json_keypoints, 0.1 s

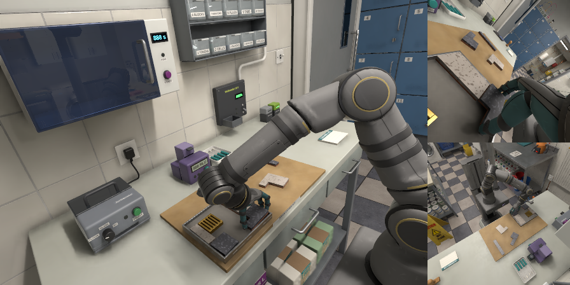R 378 108 41, -2 -10 -99, 0 -99 10, 71, tips 13 -1 105, 18 82 106, 3 83 106. Base. Camera 61 484 494, 69 -59 -41, -69 -72 -13
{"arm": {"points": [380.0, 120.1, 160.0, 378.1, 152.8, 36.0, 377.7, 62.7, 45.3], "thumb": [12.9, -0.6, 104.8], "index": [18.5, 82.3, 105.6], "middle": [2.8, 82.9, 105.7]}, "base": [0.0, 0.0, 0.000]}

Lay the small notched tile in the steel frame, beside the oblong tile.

{"arm": {"points": [379.3, 119.2, 159.6, 377.4, 144.5, 36.3, 377.1, 69.2, 44.1], "thumb": [13.4, 15.9, 105.3], "index": [18.5, 70.8, 106.9], "middle": [2.6, 76.8, 105.9]}, "base": [-0.1, 0.0, 0.000]}
